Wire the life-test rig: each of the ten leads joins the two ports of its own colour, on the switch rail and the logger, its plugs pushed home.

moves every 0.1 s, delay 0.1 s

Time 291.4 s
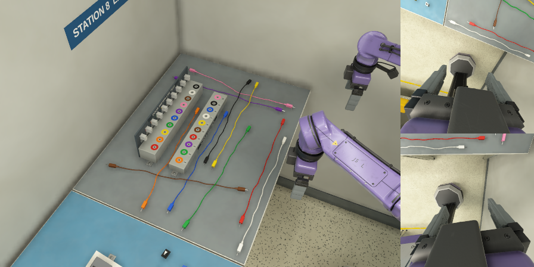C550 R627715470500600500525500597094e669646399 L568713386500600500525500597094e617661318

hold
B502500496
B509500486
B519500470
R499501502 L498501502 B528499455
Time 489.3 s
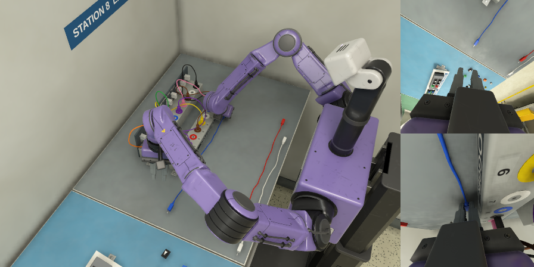C550 R528785519523583551410499543011e575683507 L469733402492598484600507493021e517674339

R495476493502505511500
R493471492502506515500e518479497
R492469491502507518500e522477498
R490469491501508520500e523478498
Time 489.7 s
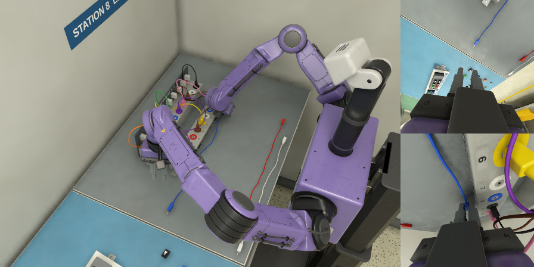C550 R526779517517584551412489547011e579678505 L469733402492598484600507493021e517674339

R489469491501508521500e523478496
R488470491501508522500e523480496
R488470491500507522500
R487470490499506522500
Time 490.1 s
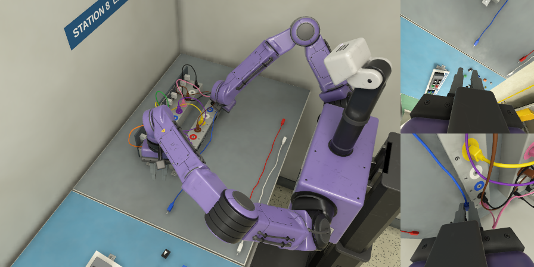C550 R522768514500586552422468554011e587670504 L469733402492598484600507493021e517674339

R485470490498506522500
R484471490498505522500
R482471490497505522500
R481472490495504522500e519492501
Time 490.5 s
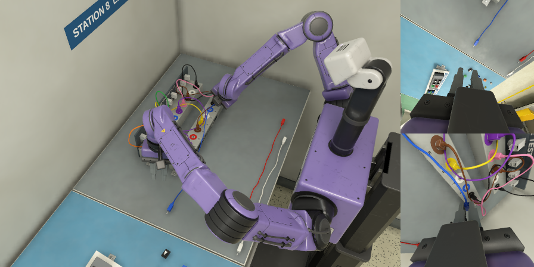C550 R518758510482584551438450560011e594665503 L469732402492598484600507493021e517674339

R479472490494504522500e517495503
R478474490492504521500
R476476491491504521500
R474478491490504520500
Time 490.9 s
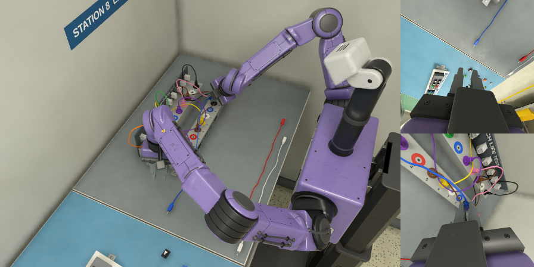C550 R510747506461580546458440568011e601662503 L469733402492598484600507493021e517674339

R473480491489504520500
R472483492487504519500
R472486493486504518500e500507509
R471490494485504517500e497509511
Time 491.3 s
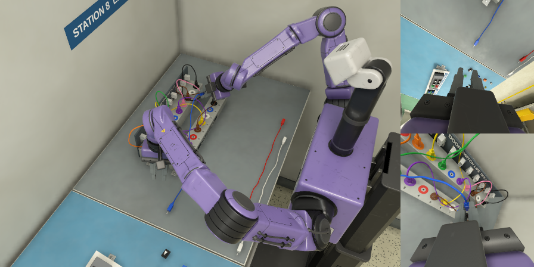C550 R502741504447575539474441576011e603662504 L469733402492598484600507493021e517674339

R471492495485505516500
R471496495484505515500
R472499495483505514500
R473504496482505514500
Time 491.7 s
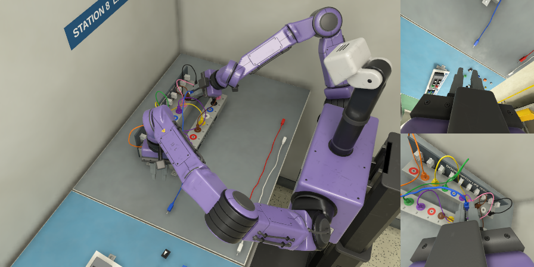C550 R491738502435570530489452587011e601665507 L469732402492598484600507493021e517674339

R474508498482506513500
R476512499482507513500e486518513
R478516499482508512500e486522516
R481521500482508511500
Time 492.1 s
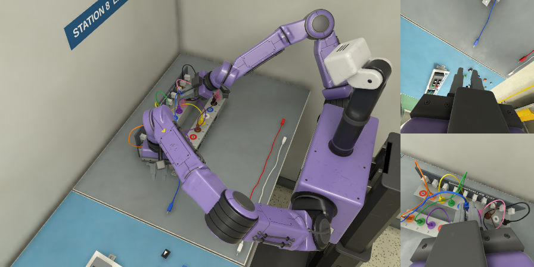C550 R482740501426564520501471596011e596669510 L469732402492598484600507493021e517674339

R484525501482508510500
R487529501485507509500
R490531501488506507500
R493527501
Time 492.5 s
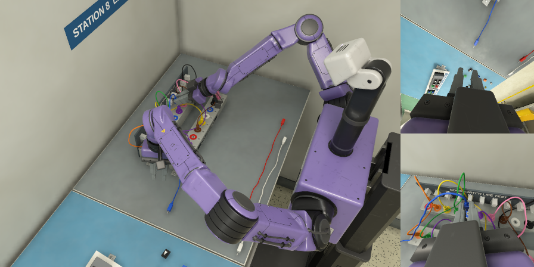C550 R476750501420558515514494599011e590682518 L469732402492598484600507493021e517674339

R495521500496502502500
R498512500
R500506499499500501500
hold
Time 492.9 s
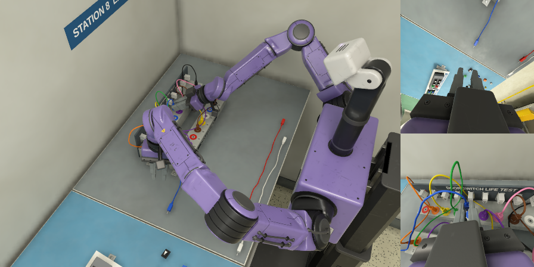C550 R474756501419557514517500599011e588687520 L469733402492598484600507493021e517674339

hold
hold
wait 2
R500505500
R500510500
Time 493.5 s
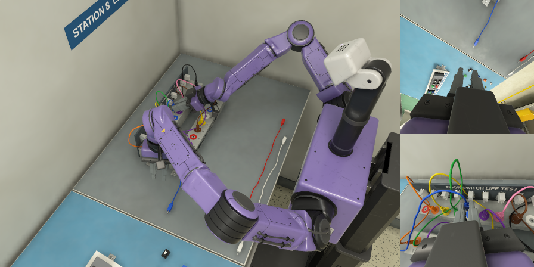C550 R474757501418556513516500599011e588688521 L469733402492598484600507493021e517674339

R500517501501501500500
R499520501
R500521500
R500519500
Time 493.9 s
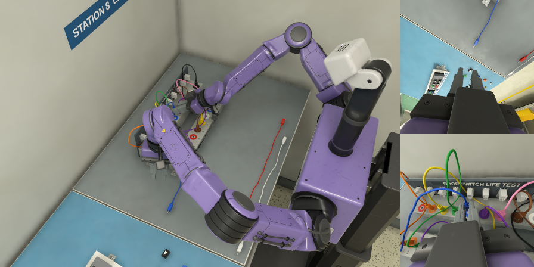C550 R474762501418556515517499599011e586692522 L469733402492598484600507493021e517674339

R501517500
R500517500
R500518500
R500519500
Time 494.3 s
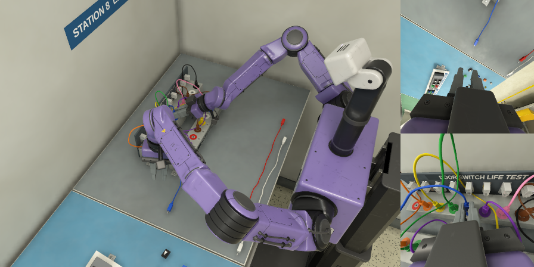C550 R474767501418555515517499599011e585695523 L469732402492598484600507493021e517674339

R500518500
hold
R500510500
R500506500
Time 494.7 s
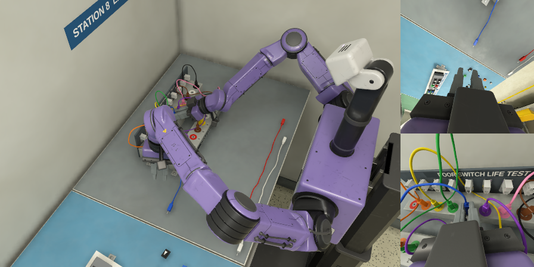C550 R474768501417553515517499598011e585698524 L469732402492598484600507493021e517674339

R500502500
R500498500
hold
hold
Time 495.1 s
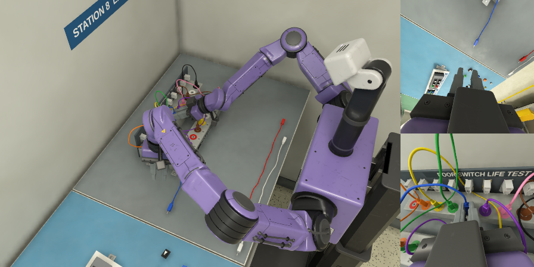C550 R474768501418555515517499599011e585696524 L469733402492598484600507493021e517674339

hold
R500497500500500500500
hold
hold
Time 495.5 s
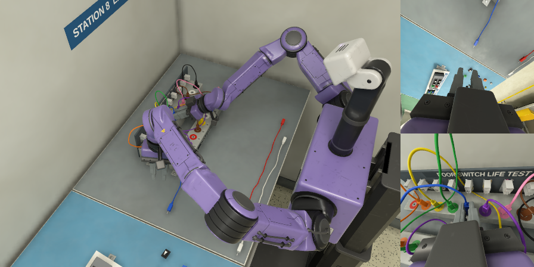C550 R474768501419556514517500599011e585696523 L469733402492598484600507493021e517674339

R500498500500500500510
hold
hold
hold
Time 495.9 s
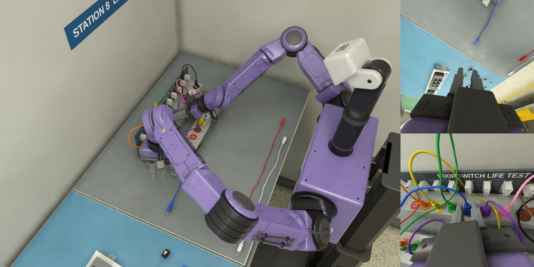C550 R474768501419556514517500599021e585695523 L469732402492598484600507493021e517674339

hold
hold
hold
hold
R502494499
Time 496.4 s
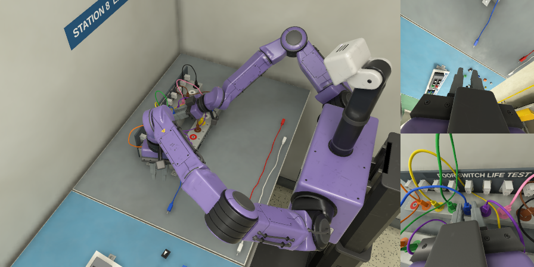C550 R474768501419556514517500599021e585695523 L469733402492598484600507493021e517674339

R502487499
R504475498502499498500
R506467498503497496500
R508461496506495491500
